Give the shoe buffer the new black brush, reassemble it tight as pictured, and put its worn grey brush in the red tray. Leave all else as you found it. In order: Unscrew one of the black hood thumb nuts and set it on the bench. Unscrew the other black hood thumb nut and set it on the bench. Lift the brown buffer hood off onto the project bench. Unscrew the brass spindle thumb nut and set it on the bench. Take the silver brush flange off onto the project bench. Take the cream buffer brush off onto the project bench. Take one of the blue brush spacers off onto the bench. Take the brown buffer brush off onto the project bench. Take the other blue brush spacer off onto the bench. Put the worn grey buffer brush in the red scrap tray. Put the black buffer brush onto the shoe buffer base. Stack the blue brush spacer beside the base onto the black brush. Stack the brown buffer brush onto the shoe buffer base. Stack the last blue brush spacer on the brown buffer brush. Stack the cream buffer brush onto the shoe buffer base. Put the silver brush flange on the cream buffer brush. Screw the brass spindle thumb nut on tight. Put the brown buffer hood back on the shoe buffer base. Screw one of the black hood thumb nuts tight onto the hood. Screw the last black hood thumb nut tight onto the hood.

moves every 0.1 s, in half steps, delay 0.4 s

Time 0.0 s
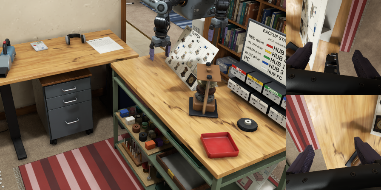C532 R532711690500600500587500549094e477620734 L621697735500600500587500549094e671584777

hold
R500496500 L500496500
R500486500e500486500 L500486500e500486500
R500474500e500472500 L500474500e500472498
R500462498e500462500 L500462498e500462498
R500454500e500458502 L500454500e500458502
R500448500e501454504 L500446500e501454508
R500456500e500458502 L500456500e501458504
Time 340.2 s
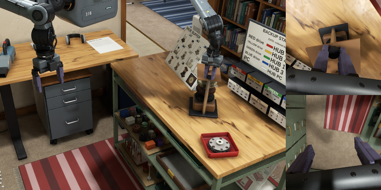C532 R415673539500600500566500575094e349584562 L595708630500600500412500548026e564606689

hold
hold
L500500498500502500524
L500498498
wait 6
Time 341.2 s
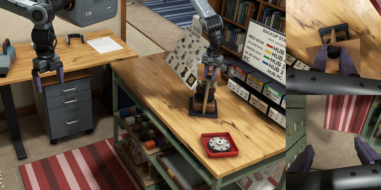C532 R415673539500600500566500575094e349584562 L595708630500600500412500548037e564606689

hold
hold
hold
L500500502
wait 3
L500482500500484500540
L500460500500464500540
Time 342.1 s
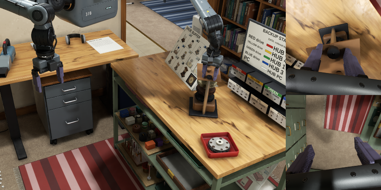C532 R415673539500600500566500575094e349584562 L595707630500600500413500549050e564606689

L497442505500442500540
L487436510500428500540
L471446523500424500540
L458464532500426500537e510482553
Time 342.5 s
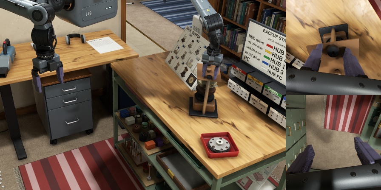C532 R415673539500600500566500575094e349584562 L595705630500600500409500541050e564605690

L460478532500442500500e505476546
L471486523500460502500e502484528
L484494513500478502500
hold
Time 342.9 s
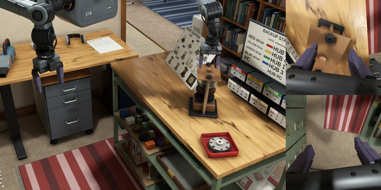C532 R415673539500600500566500575094e349584562 L591693634500600500401500489078e565601697

hold
hold
hold
hold
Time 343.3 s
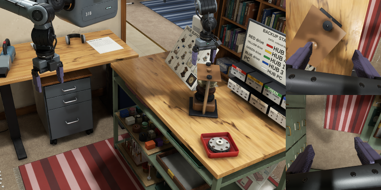C532 R415673539500600500566500575094e349584562 L586690638500600499407500463094e566597705

hold
hold
hold
hold
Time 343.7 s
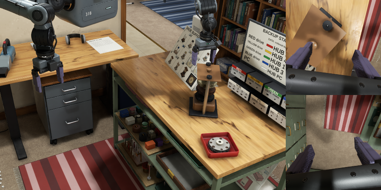C532 R415673539500600500566500575094e349584562 L586690638500600500407500463094e566597705

hold
hold
hold
hold
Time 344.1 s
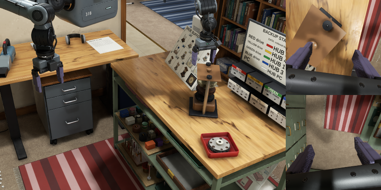C532 R415673539500600500566500575094e349584562 L586690638500600500407500464094e566598705

done
